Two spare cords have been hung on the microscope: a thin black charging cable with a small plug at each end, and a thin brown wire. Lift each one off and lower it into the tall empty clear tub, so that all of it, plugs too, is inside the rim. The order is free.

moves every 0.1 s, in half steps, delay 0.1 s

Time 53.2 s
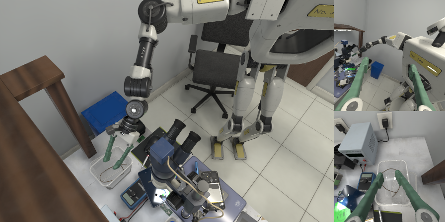C554 R457706333461572443417500556036e496608441 L672584360415516550549488586124e786609368

R527448500499466502500
R529454501496466503497
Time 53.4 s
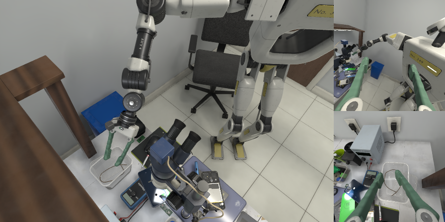C554 R459700333468572438411499545036e494600442 L672584360415516550549488586124e786609368

R532458503496466503500
R534460504498466504500
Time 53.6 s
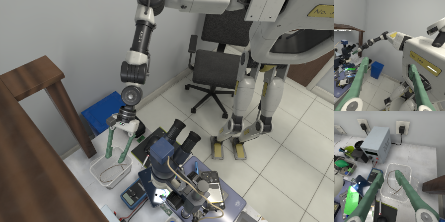C554 R462695333475571434406498533036e494592443 L672584360415516550549488586124e786609368

R534462504498466504500
R532464503496468503500
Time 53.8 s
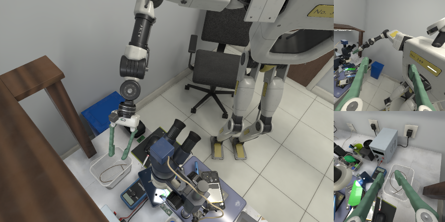C554 R466690334483570431402497521033e494585443 L672584360415516550549488586124e786609368

R532464503496468503500
R532462503498466504500
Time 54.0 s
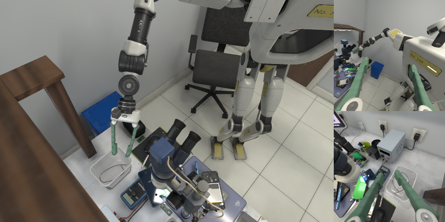C554 R470686334491569428400496509033e494580443 L672584360415516550549488586124e786609368

R532462503498466504497
R534464504497466501500
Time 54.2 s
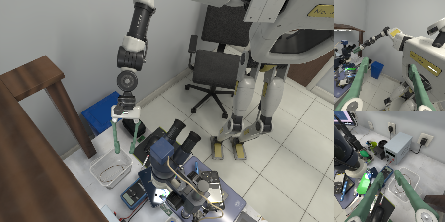C554 R473682335499568427400494496033e495576443 L672584360415516550549488586124e786609368

R534464504497466501500
R532462503498468504500
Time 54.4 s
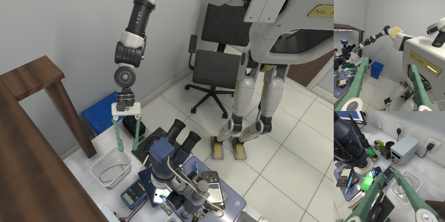C554 R477678335508568427402493484030e495573443 L672584360415516550549488586124e786609368

R533462506498468504500
R534462504496466503500
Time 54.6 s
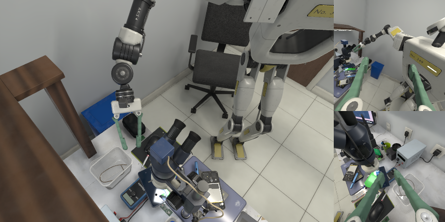C554 R481674336516567428404492472030e496570443 L672584360415516550549488586124e786609368

R533464506496466503500
R531464505498468504497
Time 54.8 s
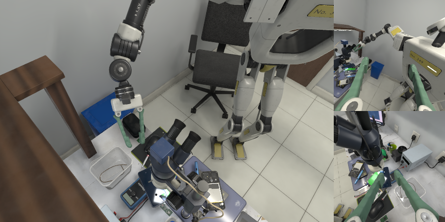C554 R484670336524567430409490460030e496567443 L672584360415516550549488586124e786609368

R527470505499476502500
R519480503500484500500e501496503
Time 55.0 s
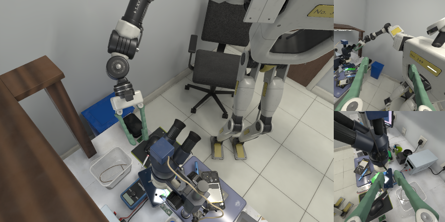C554 R488666337531567432415488449030e497565442 L672584360415516550549488586124e786609368

R509490500500490500500
R503496499
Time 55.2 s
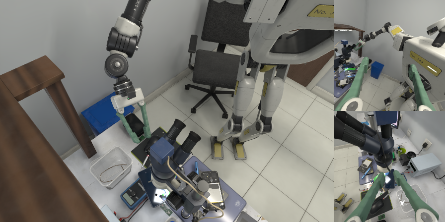C554 R490664337535567434418488444027e497564442 L672584360415516550549488586124e786609368

hold
hold
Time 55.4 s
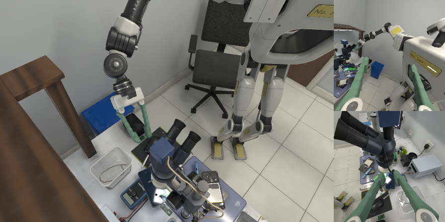C554 R490663337536567435419488442027e497564442 L672584360415516550549488586124e786609368

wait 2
R505510491
R510520481
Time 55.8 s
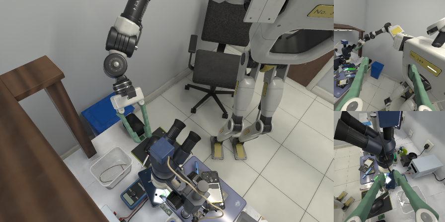C554 R490663337536567435419488443027e497564442 L672584360415516550549488586124e786609368

R512528472
R514532469497502501500
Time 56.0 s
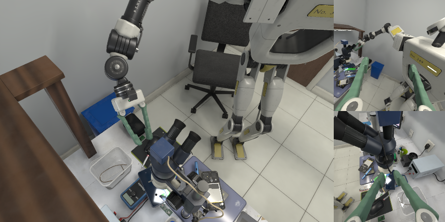C554 R492665335536567435419488442027e497566441 L672584360415516550549488586124e786609368

R515528472
R511522479
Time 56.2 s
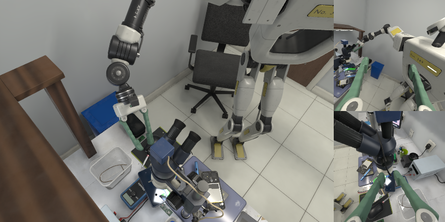C554 R493669332536566434419488443027e496570440 L672584360415516550549488586124e786609368

R505510487500500500500
R502504496
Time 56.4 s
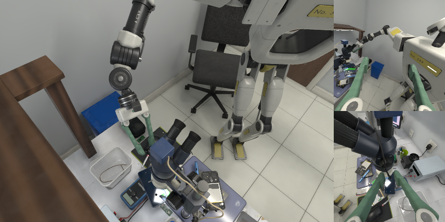C554 R494671329536566434419487443027e495574439 L672584360415516550549488586124e786609368

hold
R500500500500500500473
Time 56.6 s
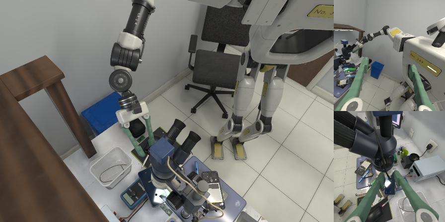C554 R494671329536566434419488443027e495575439 L672584360415516550549488586124e786609368

hold
hold
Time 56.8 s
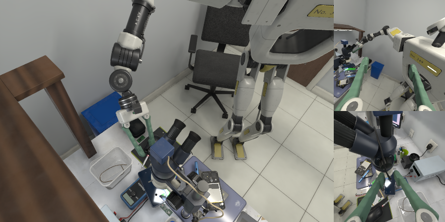C554 R494671329536566434419488443027e495575439 L672584360415516550549488586124e786609368

hold
hold
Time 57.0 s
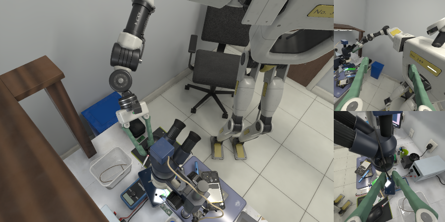C554 R494672329536566434419488443011e495575439 L672584360415516550549488586124e786609368

hold
hold
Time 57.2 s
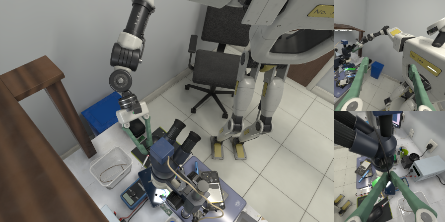C554 R494672329536566434419488443004e495575439 L672584360415516550549488586124e786609368

hold
hold
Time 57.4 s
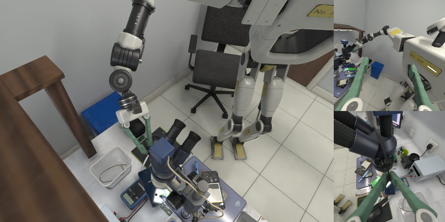C554 R494672329536566434419488443004e495575439 L672584360415516550549488586124e786609368

R499488506
R495476513
R493458521
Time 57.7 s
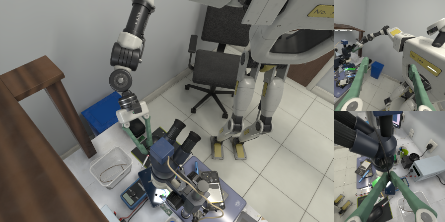C554 R494671329536566434419488443004e495574439 L672584360415516550549488586124e786609368

R492444528501502498500
R492426523500506496500
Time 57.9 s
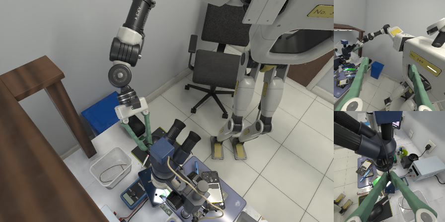C554 R494666331536566434419487443004e496569440 L672584360415516550549488586124e786609368

R496414516501510494500
R500406509501514494500
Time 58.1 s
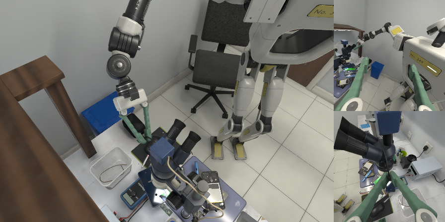C554 R493659334535566433417488445004e498562443 L672584360415516550549488586124e786609368

R504400505502518492500
R505398503500518491500
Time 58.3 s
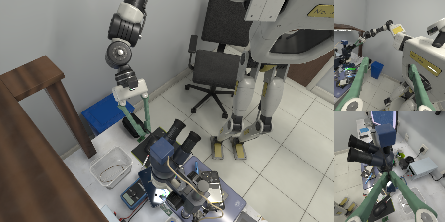C554 R493648335533565432414491450004e500554446 L672584360415516550549488586124e786609368

R504398500500516491500
R504400500502516492500
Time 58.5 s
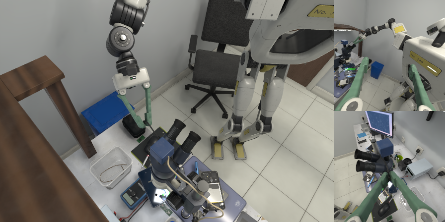C554 R493637336530564429410493456004e503547450 L672584360415516551549488586124e786609368

R505400498501514494500
R506398497498512495500
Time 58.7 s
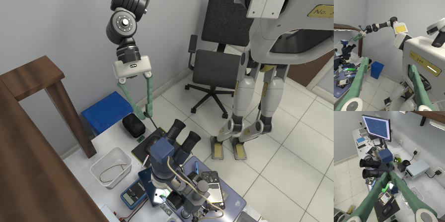C554 R494626336527564428408497462004e507541454 L672584360415516550549488586124e786609368

R505398496498512495500
R505398494499512497500
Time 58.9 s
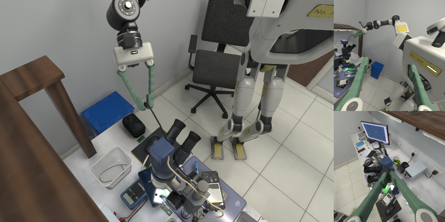C554 R494615335525563427406498467004e510536457 L672584360415516550549488586124e786609368

R506400492499510497500
R507400490498508499500
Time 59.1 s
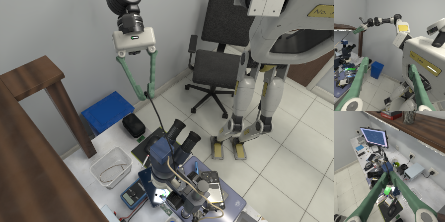C554 R495603335522563425404499471004e514532460 L672584360415516550549488586124e786609368

R506400488496508498500
R506400488496508498500
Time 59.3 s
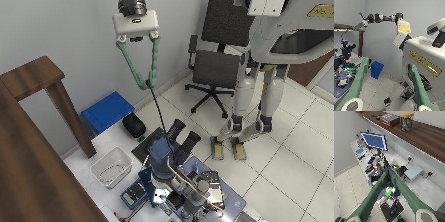C554 R496593334520562424403500474004e517528462 L672584360415516550549488586124e786609368

R506402489497508501500e517484511
R505410491497506501500e504498513
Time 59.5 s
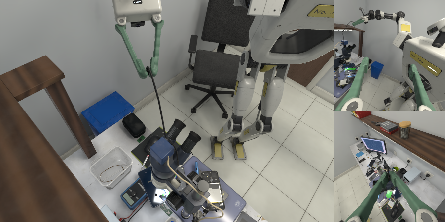C554 R496582332518561423403500477004e520525463 L672584360415516550549488586124e786609368

R506422492498506499500e503498506
R504444493498504499500
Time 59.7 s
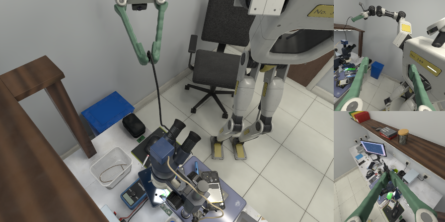C554 R497571332516561422402500480004e521524464 L672584360415516550549488586124e786609368

R503464495498504499500
R502484496e497502501
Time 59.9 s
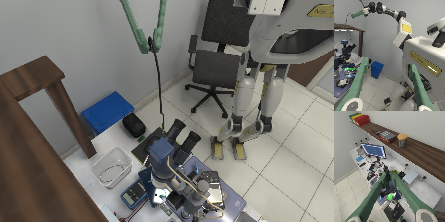C554 R498565331515560421402500482004e522523464 L672584360415516550549488586124e786609368

hold
hold
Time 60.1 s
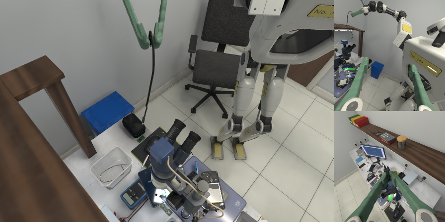C554 R498562330514560421402500483004e522523464 L672584360415516550549488586124e786609368

hold
hold
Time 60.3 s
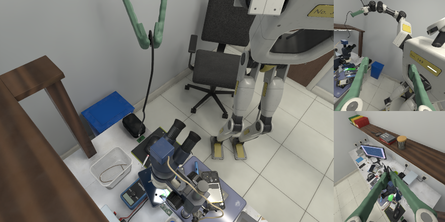C554 R498562330514560421402500483004e521523464 L672584360415516550549488586124e786609368

hold
hold
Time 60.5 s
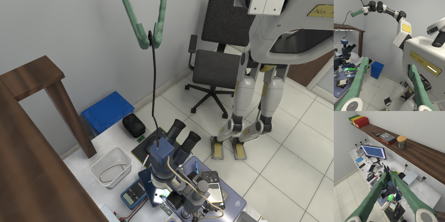C554 R498563330514560421402500483004e521523464 L672584360415516550549488586124e786609368

hold
hold
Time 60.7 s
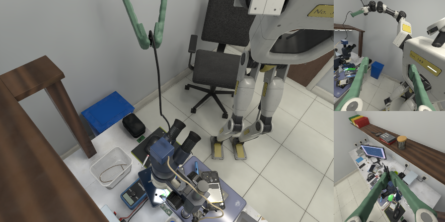C554 R498562330514560421402500483004e521523464 L672584360415516550549488586124e786609368

hold
hold
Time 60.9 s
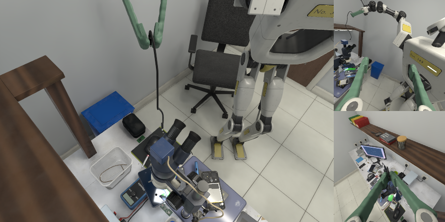C554 R498563330514560421402500483004e521523464 L672584360415516550549488586124e786609368

hold
hold
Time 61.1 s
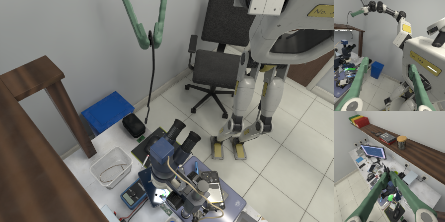C554 R498563330514560421402500483004e521523464 L672584360415516550549488586124e786609368

hold
hold
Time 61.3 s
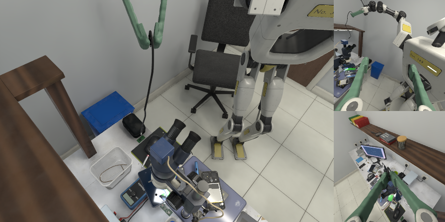C554 R498563330514560421402500483004e521523464 L672584360415516550549488586124e786609368

hold
hold
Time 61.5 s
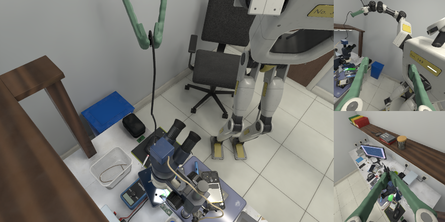C554 R498563330514560421402500483004e521523464 L672584360415516550549488586124e786609368

hold
hold
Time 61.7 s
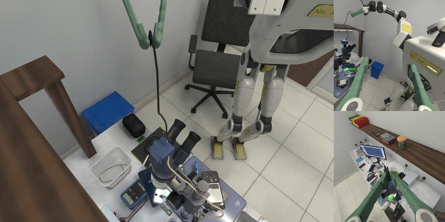C554 R498563330514560421402500483004e521523464 L672584360415516550549488586124e786609368

hold
hold
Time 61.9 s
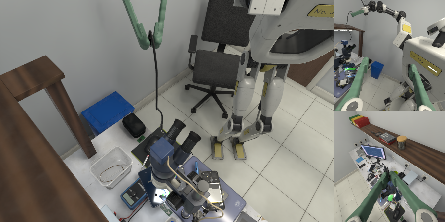C554 R498563330514560421402500483004e521523464 L672584360415516550549488586124e786609368

hold
hold
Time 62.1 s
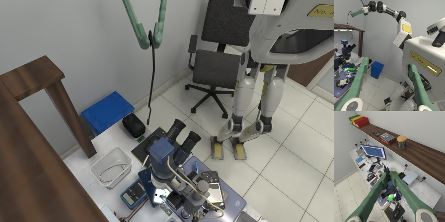C554 R498563330514560421402500483004e521523464 L672584360415516550549488586124e786609368

hold
hold
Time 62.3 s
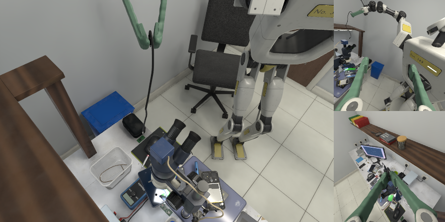C554 R498563330514560421402500483004e521523464 L672584360415516550549488586124e786609368

hold
hold
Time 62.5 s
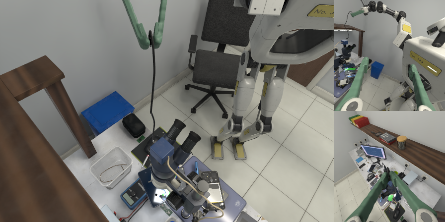C554 R498563330514560421402500483004e521523464 L672584360415516550549488586124e786609368

hold
hold
